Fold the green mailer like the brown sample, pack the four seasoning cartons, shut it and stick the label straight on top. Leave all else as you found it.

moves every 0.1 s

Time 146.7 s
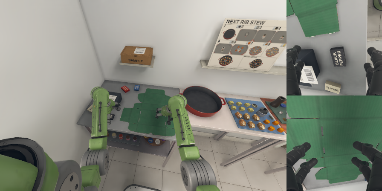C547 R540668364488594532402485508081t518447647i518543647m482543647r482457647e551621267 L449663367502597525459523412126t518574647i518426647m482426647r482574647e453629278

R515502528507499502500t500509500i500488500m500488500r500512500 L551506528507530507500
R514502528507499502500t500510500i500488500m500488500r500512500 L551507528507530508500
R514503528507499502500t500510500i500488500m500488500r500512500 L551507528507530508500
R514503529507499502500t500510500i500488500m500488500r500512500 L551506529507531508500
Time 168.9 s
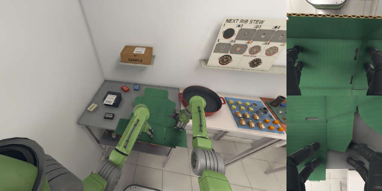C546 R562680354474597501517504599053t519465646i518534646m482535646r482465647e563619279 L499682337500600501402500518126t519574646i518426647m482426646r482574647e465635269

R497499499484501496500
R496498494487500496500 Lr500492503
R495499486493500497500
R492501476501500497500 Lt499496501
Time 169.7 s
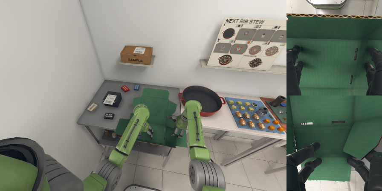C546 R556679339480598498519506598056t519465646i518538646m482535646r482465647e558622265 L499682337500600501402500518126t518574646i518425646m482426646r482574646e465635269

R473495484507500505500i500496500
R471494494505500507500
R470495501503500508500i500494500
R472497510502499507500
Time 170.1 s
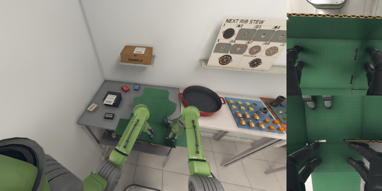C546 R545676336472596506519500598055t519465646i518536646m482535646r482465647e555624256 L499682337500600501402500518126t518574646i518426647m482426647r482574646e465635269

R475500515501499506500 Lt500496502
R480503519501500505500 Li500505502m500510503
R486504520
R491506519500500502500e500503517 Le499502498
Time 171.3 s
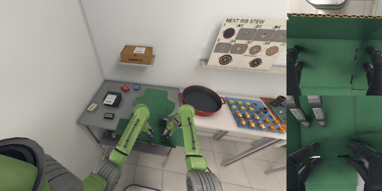C546 R539677339467594507519499598054t519465646i518535647m482535647r482465647e555624258 L499682337500600501402500518126t518574647i518426647m482426647r482574647e465634269

R535499473498500495500
R542502480497500492500 Li500505502
R544503486495499489500
R539504487493499485500
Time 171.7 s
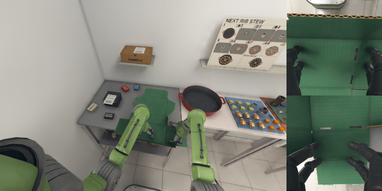C546 R555677330477597504519500598054t519465646i518535646m482535647r482465647e556624252 L499682337500600501402500518126t518574647i518426646m482426647r482574647e465634269

R531504484492499482500
R515504475492499482500
R500503468492499482500
R490503466492499483500
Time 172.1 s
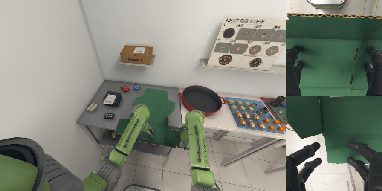C546 R563678319501600494518506598054t519465646i518535646m482535647r482465647e555624247 L499682337500600501402500518126t518574647i518426646m482426647r482574647e465634269

R485502471492499485500e493500483 Lt500495501
R480502486494499490500e495499495
R477502502e496498506
R483502518501500503500e498499515
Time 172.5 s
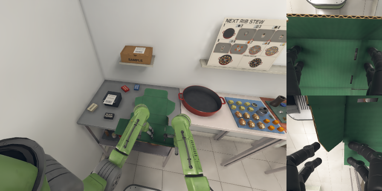C546 R557679312516598487518510598054t519465646i518535646m482535647r482465647e552623245 L499682337500600501402500518126t518574646i518426646m482426647r482574647e465634269

R492502527503501508500e501502518 Lm500509504e499503498
R500501531506501512500 Li500505503
R502500532507501514500
R500500530508501516500 Lt500495502
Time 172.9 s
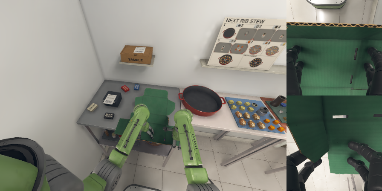C546 R555679324501600493518506598055t519464647i518535646m482535647r482465647e553624252 L499682337500600501402500518126t518574646i518425647m482426647r482574647e465634269

R495499528508501516500 Li500506502
R489497525508501516500 Lm500510503
R483495523506501514500t499502500
R477495518504500512500 Lm500509502
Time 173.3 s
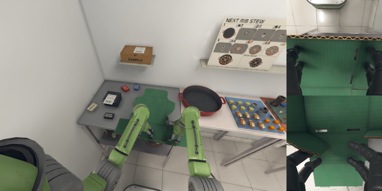C546 R550678334479598503519501598056t518463647i518535646m482535647r482465647e555624256 L499682337500600501402500518126t518574646i518426647m482426647r482574647e465634269

R473495513503500510500
R472497505502500508500t500503500 Lt500495503r500492503
R472500498502501506500t501503500i500500501
R476502492501500505500
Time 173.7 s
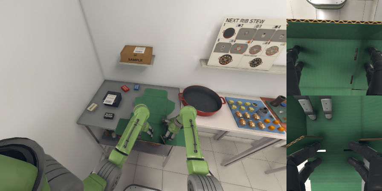C546 R539677336468595506519500598053t518466647i518535646m482535647r482465647e554624256 L499682337500600501402500517126t518574647i518426647m482426646r482574647e465634269

R480503489i500499501 Lr500492503
R485504487500500502500t501499500
R489505487 Lt500495501
R492504490t500498500
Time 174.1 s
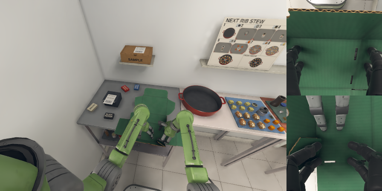C546 R533678331465593507519500598051t519468647i518535647m482535647r482465647e553625251 L499682337500600501402500517126t518574647i518426647m482426646r482574647e465634269

R495501494t500497500
R498497499 Lm500509504
R500492504t500499500r500497500
R503482509
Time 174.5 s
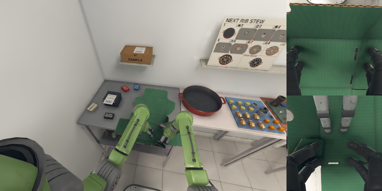C546 R532676330465593507519500598053t519465646i518535647m482535647r482466647e553625250 L499682337500600502402500518126t518574647i518426647m482426647r482574647e465634269

R506473512
R508466513 Li500506501
R508465512e502486515
R507471509e502489512
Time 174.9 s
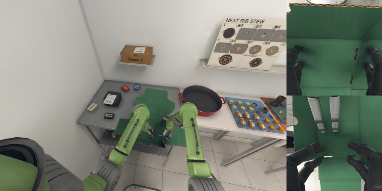C546 R534664335465593507519500598053t519465647i518535647m482535647r482465647e554619255 L499682337500600501402500517126t518574647i518426646m482426647r482574647e465634269

R505480506
R502491503 Lm500509503
Li500505503
hold
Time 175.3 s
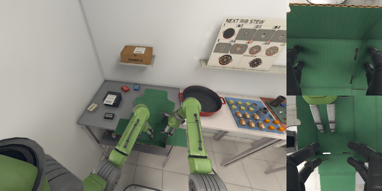C546 R536659336465593507519500598053t519465647i518535647m482535647r482465647e554617257 L499682337500600501402500517126t518574647i518426646m482426647r482574647e465634269

hold
Lr500493502
R500501501
R503500498502496500500
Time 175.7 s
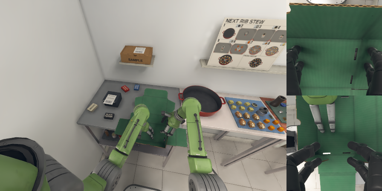C546 R536659336465593507519500598053t519465647i518535647m482535647r482465647e554617257 L499682337500600501402500518126t519574647i518426647m482426647r482574647e465634269

R508499495504491500500 Lt500496502
R516498488508482500500
R523498482511473499500 Lm500509503
R527497478513467499500 Lt500496501m500508502r500493503
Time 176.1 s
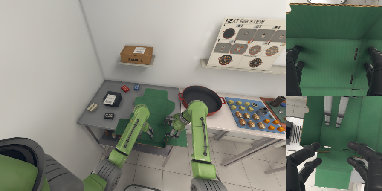C546 R542658331463593508495489599053t519465647i518535647m482535647r482465647e556619252 L499682337500600501402500518126t519574647i518426647m482426647r482574646e465634269

R529496478513466499500
R529499477513465500500
R527503477513465501500
R523513478511465503500e503501491
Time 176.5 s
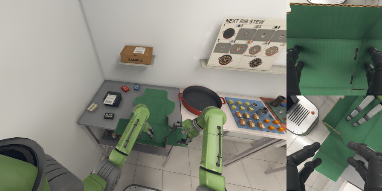C546 R554657321459591508450470581053t519465647i518535647m482535647r482465647e557621246 L499682337500600501402500518126t519574646i518426647m482427646r482574647e465634269

R518525478508465506500e504496496 Le499506499
R515534478506465508500e505496502
R513538479505466508500e507497506 Li500505501e499506498
R510538484505472507500e507501508 Lm500507503
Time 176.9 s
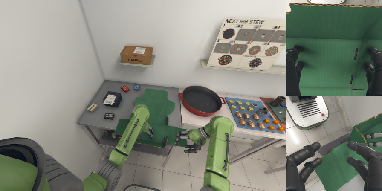C546 R560670312449586494422456545053t519465647i518535647m482535647r482465647e559620246 L499683337500600501402500518126t519574646i518426647m482427646r482574647e465635269

R506539490504481504500e505507507
R503533500505490501500e503515504 Le499504498
R503525511508496499500
R503511519512499497500 Lt500496502i500505502
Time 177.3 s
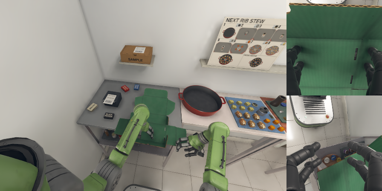C546 R563682311447584491417450526053t519465647i518535647m482535647r482465647e561624248 L499681337500600501402500517126t519574646i518426646m482426647r482574647e465635269

R502499522514500497500
R500484517511501499500
R498472510507501502500
R495464506503501504500r500501500 Li500505503
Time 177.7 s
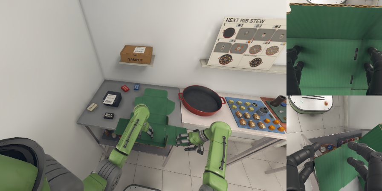C546 R563677317447585504417448519053t519465647i518535647m482535647r482464647e560625247 L499682337500600501402500517126t518574647i518426646m482426647r482574647e465635269

R492462504500500506500 Lm500507503
R487462505498500507500
R483463505498500507500 Li500505502
R478466506497501508500r500502500e500483505
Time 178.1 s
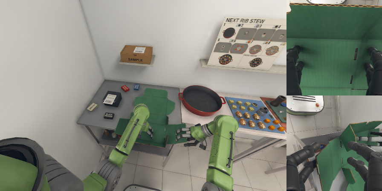C546 R558661319440580504422441520053t519465647i518534647m482535647r482464647e561617248 L499681337500600501402500517126t518574647i518426647m482426647r482574647e465635269

R473471508497501508500e499489505
R468478509497500508500r500503499
R464484509498500508500
R461493509499501507500e495507500 Li500505501e498503497
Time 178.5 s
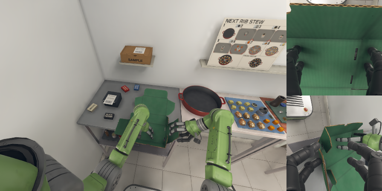C546 R546652322432573502429434523053t519465647i518534647m482535647r482465646e560614250 L499682337500600501402500517126t518574647i518426647m482426647r482574647e465635269

R460501509500501507500r500502500 Lt500497501
R461510509r500501501
R463516508500500503500r500500501
R470516507r500499501 Lm500506502
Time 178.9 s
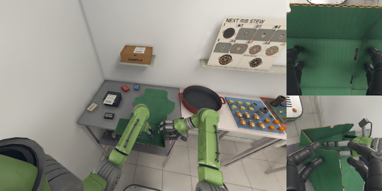C546 R530654325428569502433429523053t519465647i518534647m482535647r482467646e557619250 L499682337500600501402500517126t518574647i518426646m482426647r482574647e465634269

R479513505 Li500504502
R492506502r500498501
R503498499501500499500r500497501
R516489497501500496500r500496501
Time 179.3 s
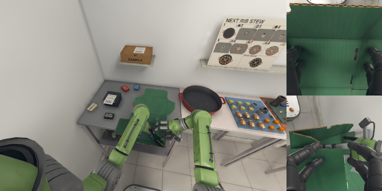C546 R526656325428569503433429523053t519465647i518534647m482535647r482467647e556620249 L499682337500600501402500517126t519574647i518426647m482426647r482574647e465634269

R525482495501499493500r500496501
R529479494501499490500
R530478494501499487500r500499500e502488500
R523476495502498485500e501490501 Lt499497501m500506502
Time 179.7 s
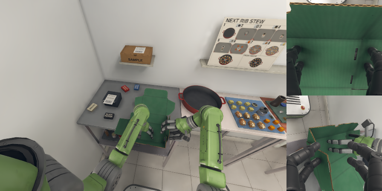C546 R538649323437578504424438521053t519465647i518534647m482535647r482463648e557615248 L499682337500600501402500517126t519574647i518426647m482426647r482574647e465634269

R513475497502498484500r500502499e498490500 Lr500493502
R504479499502499486500e497491500
R500485500501499490500e498495502
R498492501
